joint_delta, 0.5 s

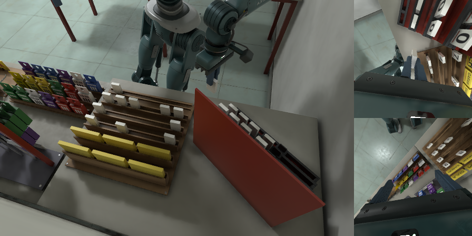R joints 114 9 -89 85 -67 97 -103, 416 25 373, 0 0 -100, 0 100 0, 110. L joints 84 128 -91 134 89 -83 -81, 173 473 184, -1 -1 -100, 100 5 -1, 10. Torso joints 443. Base. Camera 548 776 695, -33 -44 -84, -76 65 -4

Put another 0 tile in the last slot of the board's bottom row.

R499500499502498498501500 L515590386370459580220490 T503 B500500500
